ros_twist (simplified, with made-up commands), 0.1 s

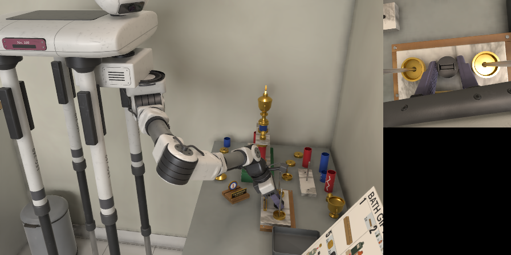R 706 -8 42, 52 7 -85, 14 -99 0, 35. Base. Camera 625 -1096 856, -19 88 -44, 98 20 -3

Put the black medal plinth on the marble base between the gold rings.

twist: {linear: {x: 0.000, y: 0.000, z: 0.000}, angular: {x: 0.00, y: 0.00, z: 0.00}}
gripper: {position: 0.048}
cmd_vel: {linear: {x: 0.000, y: 0.000}, angular: {z: 0.00}}
